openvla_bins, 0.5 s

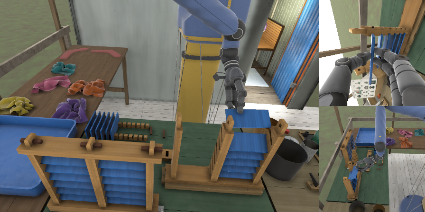R 315 13 767, 3 95 -31, 1 31 95, 2, tips 0 -12 176, 15 13 177, -15 13 178. Base. Camera 1613, 4 -80 -59

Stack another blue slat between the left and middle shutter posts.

130 148 121 129 131 137 0 128 128 128 128 128 128 128 128 128 128 128 128
